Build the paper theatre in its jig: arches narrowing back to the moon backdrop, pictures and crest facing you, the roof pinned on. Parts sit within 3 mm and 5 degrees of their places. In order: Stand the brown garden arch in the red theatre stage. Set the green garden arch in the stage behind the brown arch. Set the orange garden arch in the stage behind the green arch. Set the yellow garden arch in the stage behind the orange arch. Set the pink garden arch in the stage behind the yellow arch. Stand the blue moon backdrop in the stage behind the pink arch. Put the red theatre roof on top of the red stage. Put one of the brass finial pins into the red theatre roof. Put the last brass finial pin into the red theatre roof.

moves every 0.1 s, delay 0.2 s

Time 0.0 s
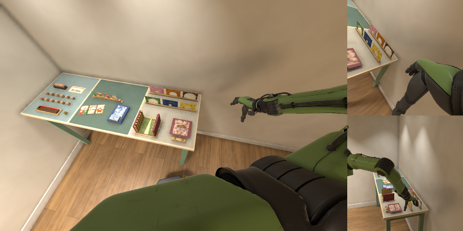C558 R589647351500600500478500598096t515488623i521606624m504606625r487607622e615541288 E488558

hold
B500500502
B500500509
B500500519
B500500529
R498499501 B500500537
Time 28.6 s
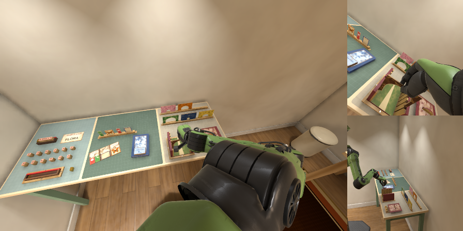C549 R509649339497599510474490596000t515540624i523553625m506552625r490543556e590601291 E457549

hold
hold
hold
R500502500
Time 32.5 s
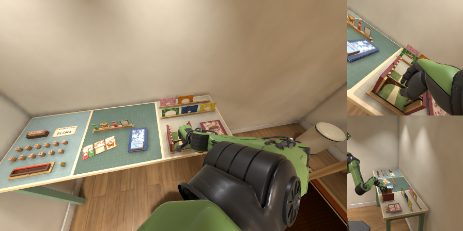C549 R510650339494599509475490596012t515534624i524560625m506560625r490540566e592595294 E457549

R497487510503499503500
R496486521504499504500
R494485531504498505500m500501500
R492485537503498506500
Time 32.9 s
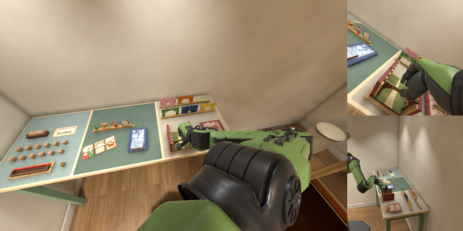C549 R510645341492599512474487596016t515531624i524562625m506562625r490540566e593588302 E457549

R492487541501498506500
R492490543499498505500
R491493545498499504500
R490494546496500504500
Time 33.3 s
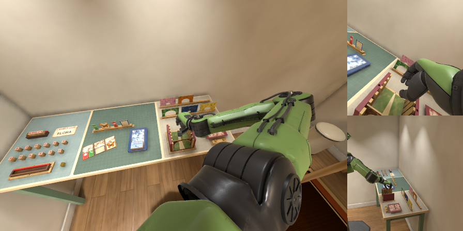C549 R507639356483597515473481594018t515530624i524563625m507563625r490540566e588564321 E457549

R488495548495501503500
R486496549494501502500
R483496549493502501500
R481497548493504500500
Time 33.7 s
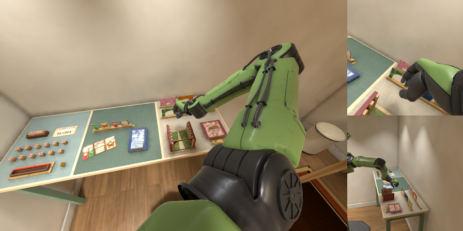C549 R502636375478597510473485595018t515530624i524563625m507563625r490540566e568539338 E457549

R482498540495504500500
R485499530496503500500
R490499518498502500500
R494499510499502500500
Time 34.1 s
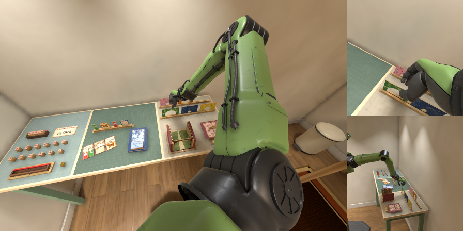C549 R495635394478598501477494597018t515530624i524563625m507563625r490540566e543529345 E457549

R498500504500501500500
hold
hold
R500500499
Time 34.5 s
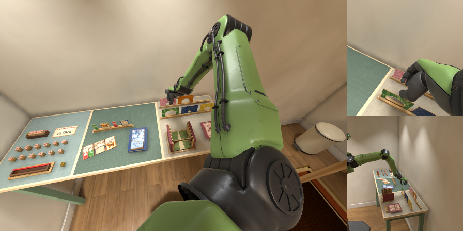C549 R492635400478598499480497598018t515530624i524563625m507563625r490540566e535529346 E457549

R500504499e501505500
R500513500e501513500
R500521500e499521500
R500525501e498523501
R499523500e499523500
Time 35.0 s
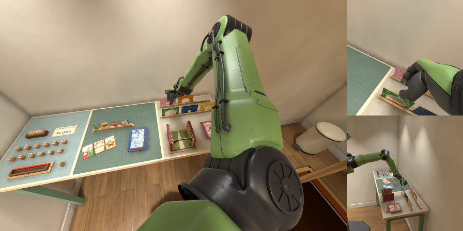C549 R492635400478598499479496598018t515530624i524563625m507563625r490540566e535529346 E457549

R499517500e502519499
R500509500e502510500
hold
hold
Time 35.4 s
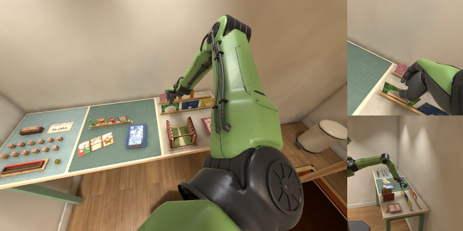C549 R492635400478598499479496598018t515530624i524563625m507563625r490540566e535529346 E457549

R500504499500500499500
R500509500500500498500t500502500i500498500m500498500
R500509500501500497500t501504499
R501507500t500502500
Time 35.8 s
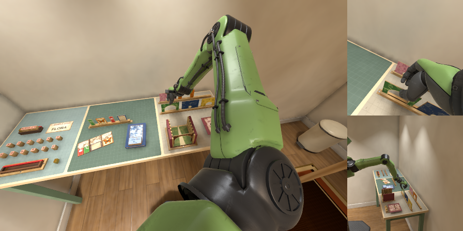C549 R492636400478598499480496598018t515530624i524563625m507563625r490540566e534529346 E457549

R501504500500500499500t501504499i500498499m500498499r500500499
Rt500499501i501500500m500500501r501500500
Rt501503499i500497499m500498499r500500499
Rt500500501i500499501m500498501r500500501
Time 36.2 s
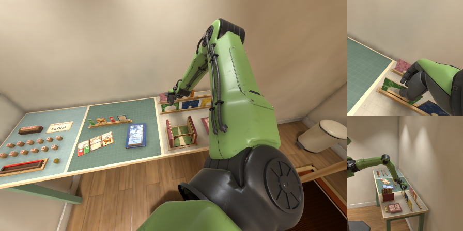C549 R492639400481598500480496598013t515533624i524561625m506561625r490540566e532531347 E457549

Rt500503500i500496500m500495500
Rt500502501
Rt500503500i500495500m500495500
Rt500503500i500496500m500495500
Rt500504500i500496500m500495500
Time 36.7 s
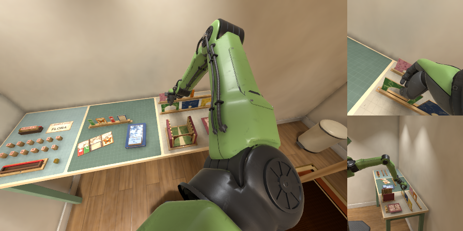C549 R492639400481598500479497598007t515535624i524557625m507557625r490540566e532531347 E457549

Rt500504500i500496500m500496500
Rt500502499i499499500m500498499
Rt501508496i498497498m499496497r500500498
Rt501515494i498494497m499493496r500500497
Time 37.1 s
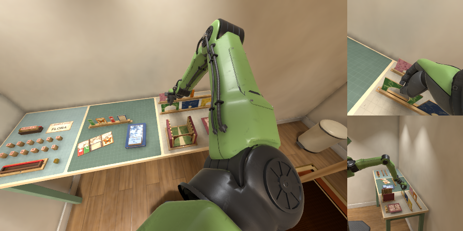C549 R492639400481598500479497598000t515538625i524553626m507553626r490540566e532531347 E457549

Rt502516494i498493497m499493496
Rr500500497
Rm499492496r500500497
Rt501514495
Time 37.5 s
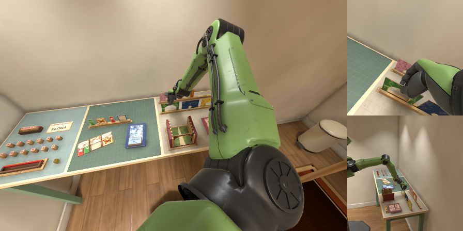C549 R492639400481598500479497598000t515539623i523552625m506552625r490540564e532531347 E457549

Rr500500497
hold
R500495499m500493496r500501497e500496500
R500488499e500489500
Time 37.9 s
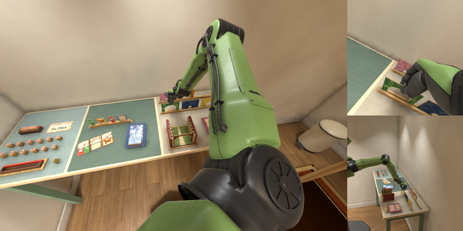C549 R492639400481598500479497598000t515539624i523552625m506552625r490540560e532531347 E457549

R499480500e500481500
R499475499r500501498e502477499
R500470499e506474499
R500472499e505475499
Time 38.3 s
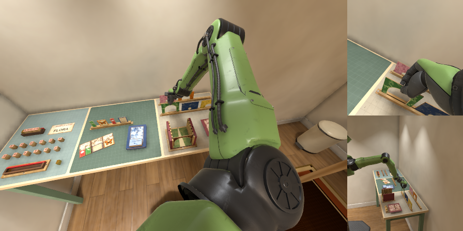C549 R492638400481598500479496598000t515539624i523552625m507552625r490541558e532532347 E457549

R500476500r500501499e501477500
R500478500e499478500
R500477500e500478500
R500477499e500478500
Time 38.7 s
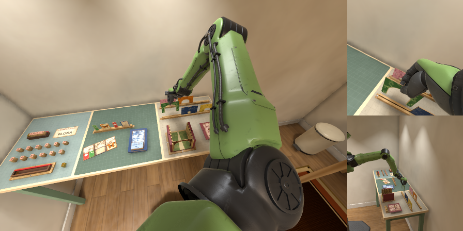C549 R492637400480598500479496598000t515539624i523552625m507552625r490542556e533531347 E457549

R500481499e497479501
R500488499e495486501
hold
hold
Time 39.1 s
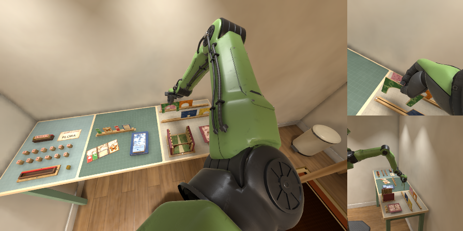C549 R492638400481598500479496598000t515539624i523552625m507552625r490543556e532532347 E457549

hold
hold
hold
R501499491501499500500
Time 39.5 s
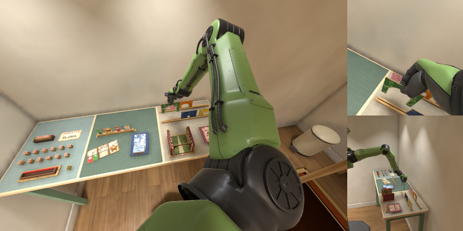C549 R492639400481598499479497598000t515539624i523552625m507552625r490543556e532531347 E457549

R504498480502499501500
R507498468502499502500
R508497459503498502500
R508497452504498501500
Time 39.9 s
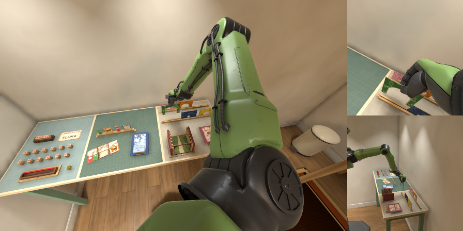C549 R493638394480598501479495598000t515539624i523552625m507552625r490543556e535530346 E457549

R508497449504498501500
R509497448503499500500
R510497449502500500500
R512498449501500499500
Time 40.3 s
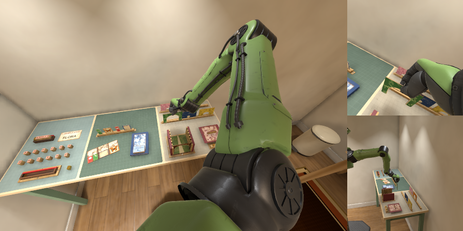C549 R497637374479598506476489597000t515539624i523552625m507552625r490543556e551531344 E457549

R514499451501501498500
R515501456500501496500
R515504464499501495500
R512505475498501496500
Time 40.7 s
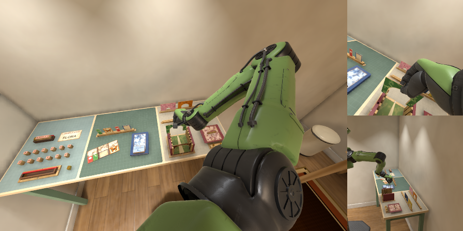C549 R503636353481598509477487597000t515539624i523552625m507552625r490543556e570542337 E457549

R509505484498501497500
R505503491
R503502495
hold
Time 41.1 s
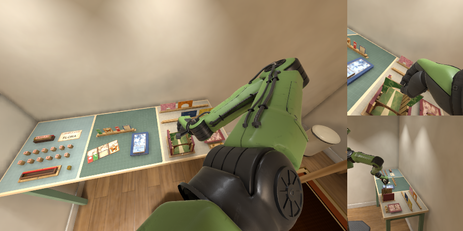C549 R508638344487599507478490597000t515539624i523552625m507552625r490543556e578550332 E457549

hold
hold
R499500500500500499500
hold
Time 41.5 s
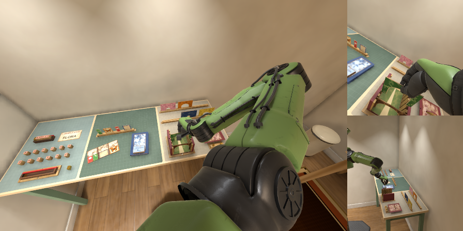C549 R508638343487599507478490597000t515539624i523552625m507552625r490543556e580552330 E457549

hold
hold
hold
hold
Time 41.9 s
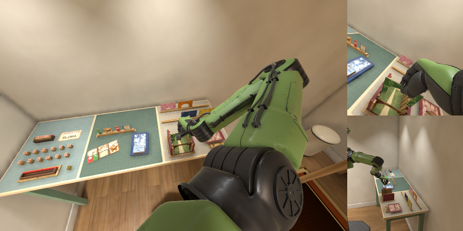C549 R508638343488599507478491597000t515539624i523552625m507552625r490543556e578550332 E457549

R501502500500500501500
R501504501
R502505501499499501500
R501506502498499501500
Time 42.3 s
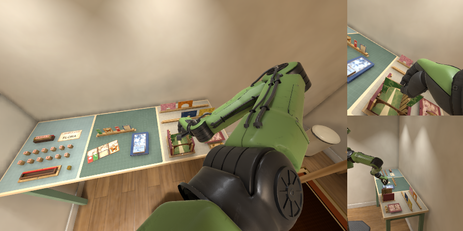C549 R509639343487599507478491597000t515539624i523552625m507552625r490543556e580552330 E457549

R499505502
R498502501499500501500
R499501500499500501500t500514495i500494498m499493497
R499502500499500502500
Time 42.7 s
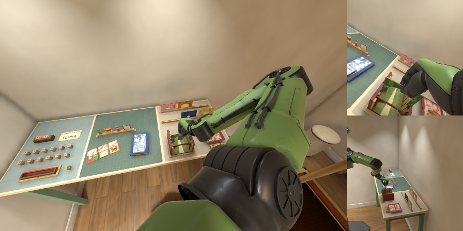C549 R509641343486599504477492597000t515539624i523552625m507552625r490543556e582554329 E457549

R500503500500500502500
R502505500500500502500
R504511500499500503500
R504515501499500503500e519531473
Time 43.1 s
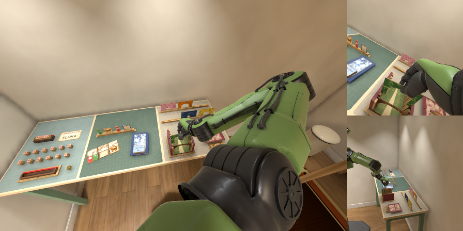C549 R509642344483599504477492597000t515539624i524552625m506552625r490543556e584556326 E457549

R503511500499501502500
hold
hold
hold
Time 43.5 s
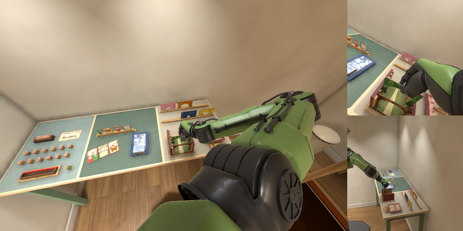C549 R510647344480598502478493597000t515539624i524552625m506552625r490543556e591567318 E457549

hold
hold
R500501500
R499506500e500507499
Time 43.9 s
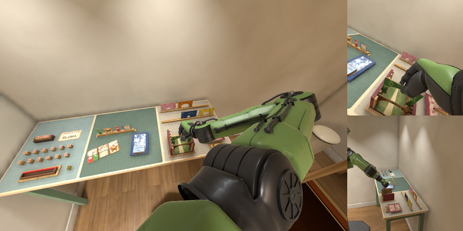C549 R510647344480598502478493597000t515539624i524552625m506552625r490543556e591567317 E457549

R499514500e500514501
R500522500e501524498
R500526500e504532492
R499527500e505534490
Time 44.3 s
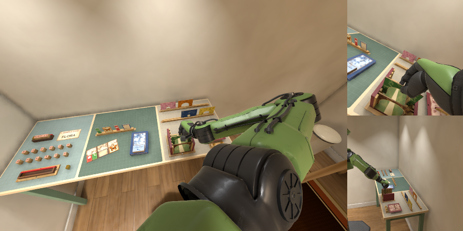C549 R510647344480598502478493597000t515539624i524552625m506552625r490543556e591566317 E457549

R499525500e502528495
R499519500e497513508
R499511500e494502513
R499504500
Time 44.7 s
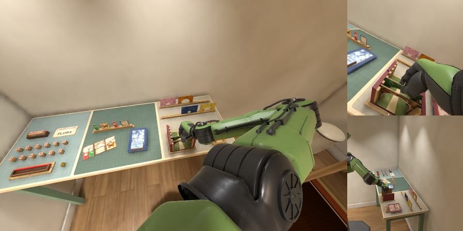C549 R510648344479598503478493597000t515539624i524552625m506552625r490543556e592569314 E457549

hold
hold
hold
hold
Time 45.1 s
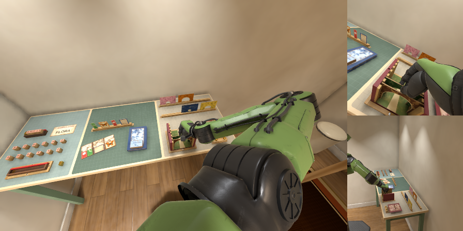C549 R510647344480598502478493597000t515539624i524552625m506552625r490543556e591567318 E457549

Rt500507498i499497499m500496498
Rt500501500i500500501m500499500
Rt500499500i500502500m500502500
Rt500498500i500503500m500503500
Rt500496499i501506500m500504499
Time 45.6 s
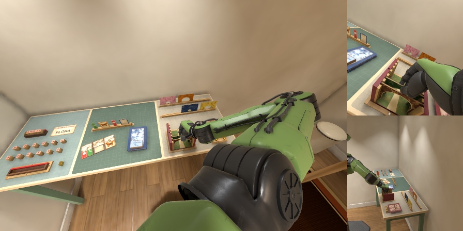C549 R510647344480598502478493597000t515538624i524553626m507552625r490543556e591567317 E457549

Rt500495500i500506500m500507500r500499502
Rt500493500r500499505
R500500500t500493501r500499506
Rt500492501i499501500m500501500r500499506
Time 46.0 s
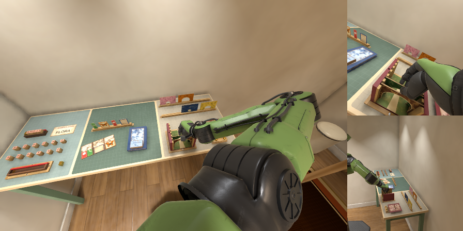C549 R510647344480598502478493597006t515537623i525558626m507557625r490543556e591567317 E457549

Rr500499505
R500500500t499493502r500499504
Rt499493502
R500501500
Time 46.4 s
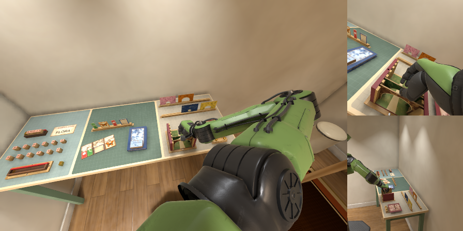C549 R510647344480598502478493597012t515533623i524560626m507560625r490541563e591566318 E457549

hold
hold
hold
R499497500501500499500
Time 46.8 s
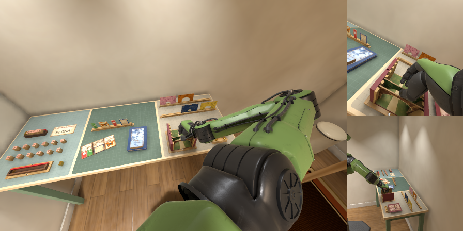C549 R510647344480598502478494597016t515530625i524560626m507560625r490540566e591566318 E457549

R499493500501500498500t499497501
R498489499501500498500
R496488500502500498500t500495500i500503500m500503500
R493486508503500500500
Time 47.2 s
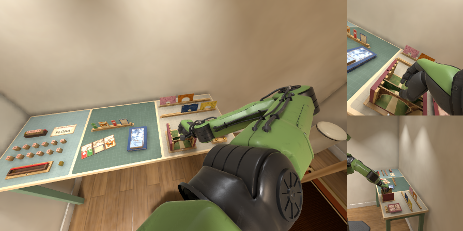C549 R510645344482598503478493597016t515529625i524560626m507560625r490540566e589564320 E457549

R490485519505499501500t501500500
R487485530505498503500t500504500
R486485538505498504500
R488486544505499503500t500503499
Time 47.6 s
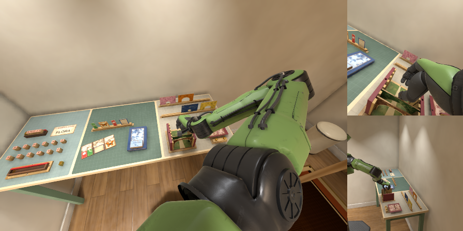C549 R506639350481598508477488597023t515526625i524563626m507563625r490540566e584556327 E457549

R492488547505499503500t500502499
R496490549503499503500
R500491550502500502500
R504492551501500501500
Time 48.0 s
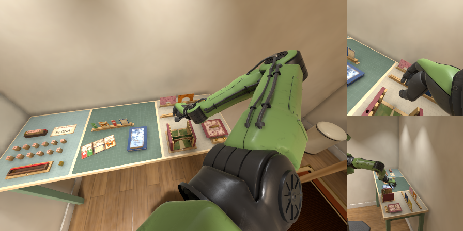C549 R502634369476596514476480595018t515530624i524563626m507563625r490540566e576545334 E457549

R506492551500500501500
R509490549499500501500
R511488549
R513487548498500500500
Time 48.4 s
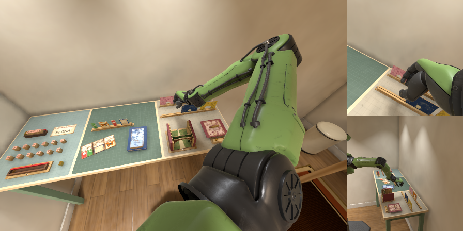C549 R503630390474596514476479595018t515530624i524563626m507563625r490540566e568537337 E457549

R515486547497500499500
R517484546497501498500
R518481544497501498500
R519479542497502497500
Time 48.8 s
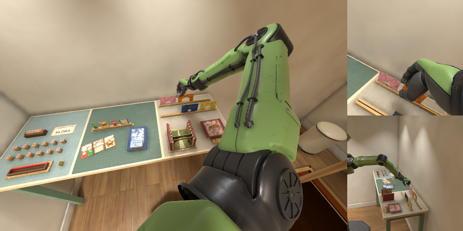C549 R509625411475596511476483596018t515530624i524563626m507563625r490540566e560533340 E457549

R520478539497502497500
R517480532497502497500
R514484524498502497500
R509489515499502498500
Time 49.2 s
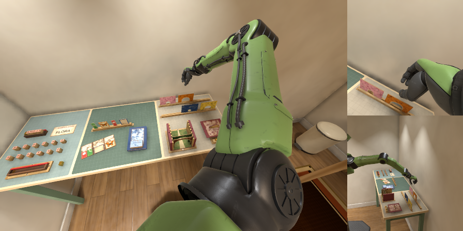C549 R517616428479597506478489597018t515530624i524563626m507563625r490540566e552531343 E457549

R505493508
hold
R500499501
hold
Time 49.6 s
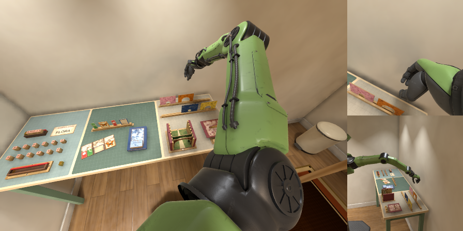C549 R520611434481598505480491598018t515530624i524563626m507563625r490540566e547532345 E457549

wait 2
R500504500e500504500
R500510500e500510500
R500517500e500517500
R500523500e499521501
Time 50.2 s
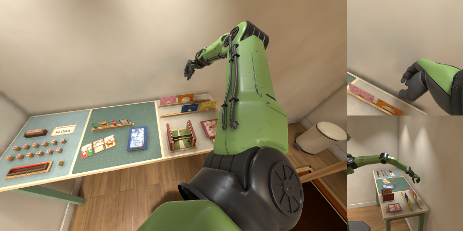C549 R520611434481598505480491598018t515530624i524563626m507563625r490540566e547532345 E457549

R500528500e498525501
R500528501e497525501
R500526501e498524501
R500524501e499523500
